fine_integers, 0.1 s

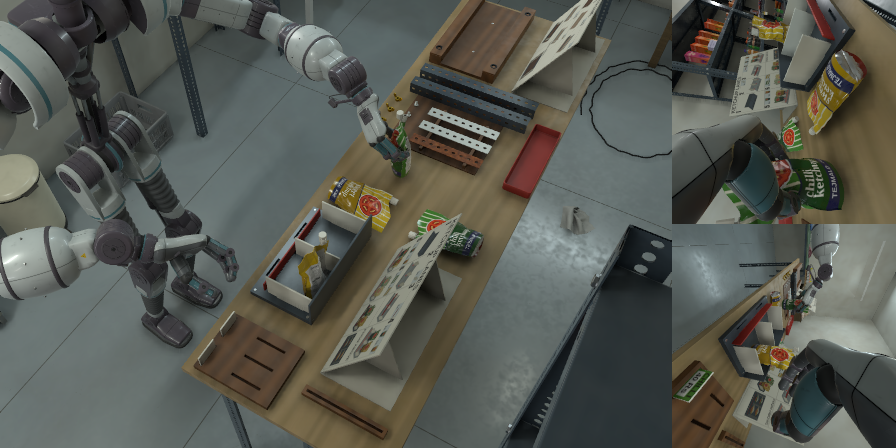R 578 -265 196, 84 -14 -52, 17 99 1, 34, tips 21 31 153, 30 85 154, 5 85 154. L 714 395 104, 63 34 -70, -52 86 -5, 48, tips 23 -21 154, 30 -89 155, 5 -90 155. Base. Camera 1216 -813 1499, -30 51 -81, 87 50 -1
57788,-26486,19630,1884,21142,-940,3426,2141,3070,15277,3011,8549,15447,530,8524,15403,71405,39533,10379,-6549,22561,2060,4820,2333,-2078,15425,2986,-8865,15473,534,-9010,15545,0,0,0

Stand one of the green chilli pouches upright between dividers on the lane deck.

57728,-26534,19599,1887,21146,-935,3432,2140,3013,15281,3007,8468,15456,532,8451,15399,71228,37191,14679,-6150,22657,1889,3349,2111,-2905,15322,2979,-8495,15404,557,-8550,15435,-9,9,-1
